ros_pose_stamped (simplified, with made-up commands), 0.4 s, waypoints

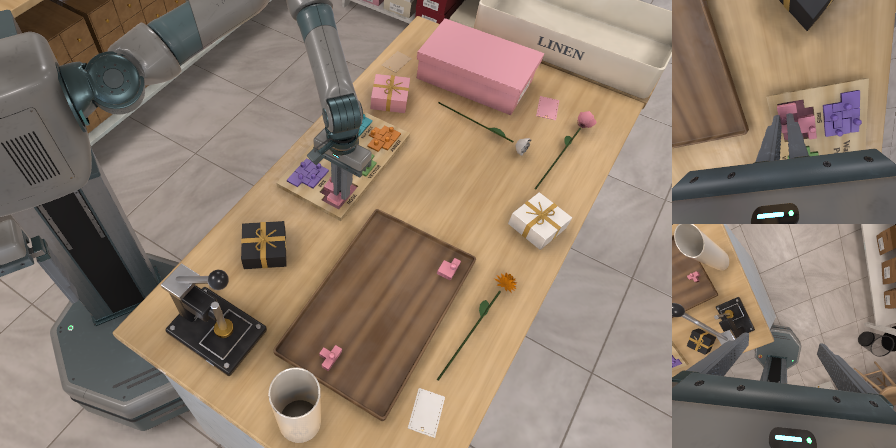R 520 1 402, 0 0 -100, 0 -100 0, 128. L 287 639 53, 0 0 -100, -88 -47 0, 12. Base. Camera 1048 244 1142, -51 25 -82, 45 89 0
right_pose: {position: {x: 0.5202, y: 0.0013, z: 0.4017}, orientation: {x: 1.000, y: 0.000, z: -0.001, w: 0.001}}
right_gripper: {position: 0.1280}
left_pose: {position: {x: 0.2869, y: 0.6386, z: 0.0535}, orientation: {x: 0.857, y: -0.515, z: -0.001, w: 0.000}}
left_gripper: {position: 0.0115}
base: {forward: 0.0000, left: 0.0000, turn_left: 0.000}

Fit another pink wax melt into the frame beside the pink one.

right_pose: {position: {x: 0.5203, y: 0.0015, z: 0.4015}, orientation: {x: 1.000, y: 0.000, z: 0.000, w: 0.000}}
left_pose: {position: {x: 0.2872, y: 0.6391, z: 0.0407}, orientation: {x: 0.857, y: -0.516, z: -0.001, w: 0.000}}
left_gripper: {position: 0.0066}
base: {forward: -0.0001, left: 0.0000, turn_left: 0.000}
